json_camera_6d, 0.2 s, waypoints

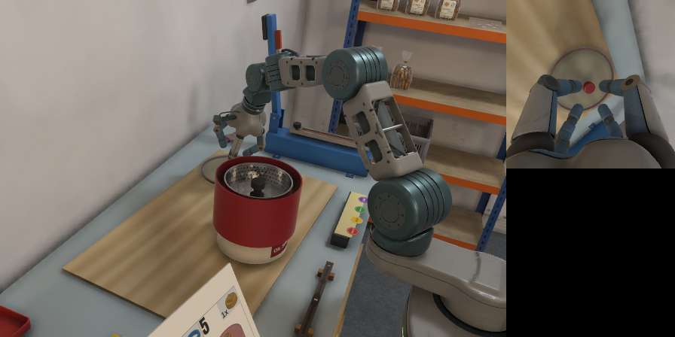R -50 -59 1306, -30 62 72, 23 -69 69, 47, tips 0 -33 157, 33 0 157, 0 33 157, -33 0 158. Base. Camera 695, 9 -87 -49
{"arm": {"position": [-0.050, -0.059, 1.306], "rotation": [-0.926, -0.372, -0.059, 0.233, -0.688, 0.687], "gripper": 0.047, "thumb": [0.000, -0.033, 0.157], "index": [0.033, 0.000, 0.157], "middle": [0.000, 0.033, 0.157], "ring": [-0.033, 0.000, 0.158]}, "base": [0.000, 0.000, 0.000]}

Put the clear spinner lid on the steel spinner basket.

{"arm": {"position": [-0.055, -0.055, 1.332], "rotation": [-0.922, -0.381, -0.068, 0.239, -0.698, 0.675], "gripper": 0.047, "thumb": [0.000, -0.033, 0.157], "index": [0.033, 0.000, 0.157], "middle": [0.000, 0.033, 0.157], "ring": [-0.033, 0.000, 0.157]}, "base": [0.000, 0.000, 0.000]}
